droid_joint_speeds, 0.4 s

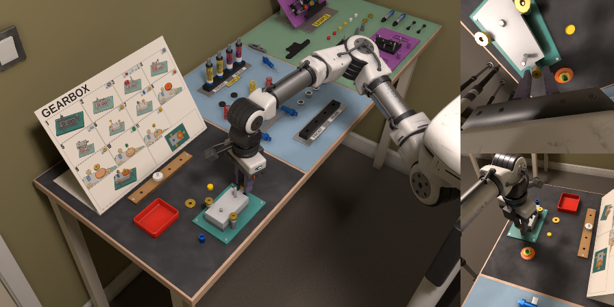R joints 19 108 -85 112 109 -88 10, 583 282 60, 0 0 -100, 99 -11 0, 25. Torso joints 512. Camera -7 815 952, 55 -45 -70, -64 -77 0

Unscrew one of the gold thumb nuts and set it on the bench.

[0.00, -0.02, 0.01, 0.00, -0.01, -0.01, 2.11, 0.78, 0.003]
